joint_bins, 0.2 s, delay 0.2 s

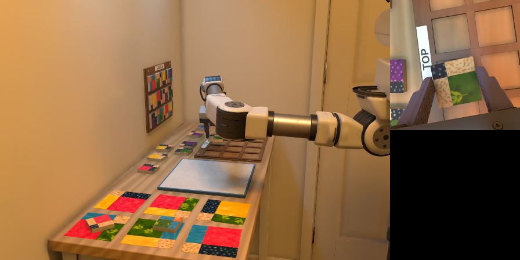R joints -12 93 85 88 83 72 11, 729 -386 860, 3 -41 -91, -100 -7 0, 55. Torso joints 526. Base. Camera 445 1055 1283, 24 -93 -26, -97 -24 -1

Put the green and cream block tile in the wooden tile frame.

128 128 128 127 128 128 128 105 128 128 128 128
